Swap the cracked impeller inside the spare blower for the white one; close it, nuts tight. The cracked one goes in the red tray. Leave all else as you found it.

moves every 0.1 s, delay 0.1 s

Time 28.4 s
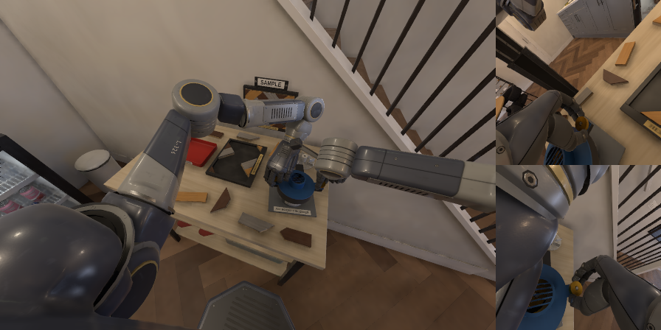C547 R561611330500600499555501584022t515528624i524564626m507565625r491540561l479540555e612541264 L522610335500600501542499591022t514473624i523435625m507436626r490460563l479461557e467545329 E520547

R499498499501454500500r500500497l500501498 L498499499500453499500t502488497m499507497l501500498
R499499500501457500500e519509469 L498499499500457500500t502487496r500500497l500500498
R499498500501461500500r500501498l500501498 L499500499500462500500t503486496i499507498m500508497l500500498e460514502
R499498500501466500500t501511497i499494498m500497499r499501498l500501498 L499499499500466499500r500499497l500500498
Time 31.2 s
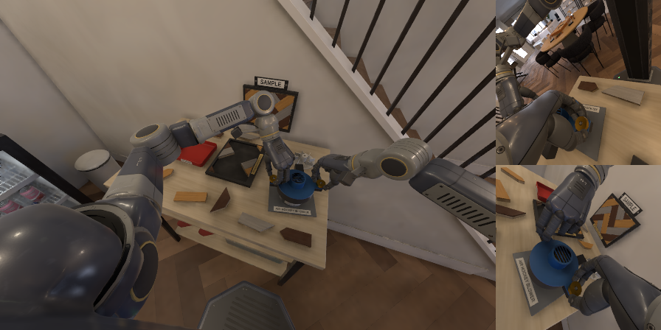C547 R560610330499600501455499589022t515527625i524564626m507564625r490543556l478542551e624564248 L522610335500600500442500581021t515472624i524435625m507436626r490457556l478458551e440570329 E520547

hold
hold
R499499499500490500500t501518495i498490497m499495499 L499500499500487500500t505484496i498508498m499510496
R499499499500479500500t501519494 L499500499500472500500e474503493
R499499499500470499500m500495498 L498499499500459499500t504483495
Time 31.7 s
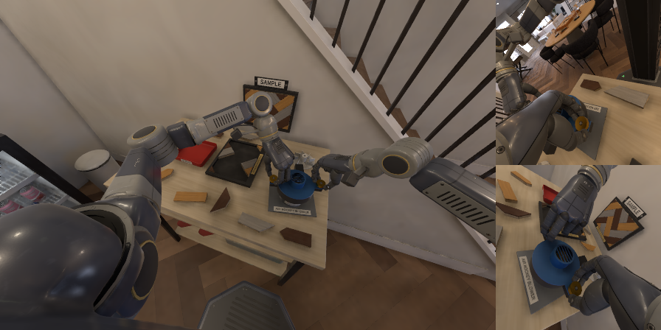C547 R561610330499600500446499584022t515528625i524564626m506564625r490543556l478542551e624565248 L522610335500600500432500573021t516472624i524435625m506437625r490457556l478458551e438571329 E520547

R499499499500464499500t501516495i498491497m500496498 L498500499500451499500e461496487
R499499500500463500500t501517495i498490497m500495498 L498500498500450499500
R499499500501464500500t501518495 L499499498500452500500
R499499499501466500500 L499499498500455500500e483475494
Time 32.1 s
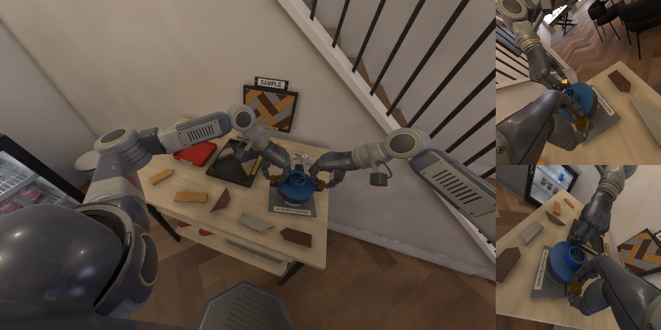C547 R561610330500600500409499541021t516528624i524564626m506564625r490543556l478542551e620572255 L522610336500600500400500503021t516472624i523435626m506437625r490457556l478458551e421568323 E520547

R499499499500469500500e491502515 L499500498500458499500t502484495i499509497e492478497
R499499499500470499500 L499500498500460499500
R499499500500469499500 L499500498500459500500e512491507
R499499500500469499500t501517495m500496498 L500500498500458500500e522492511
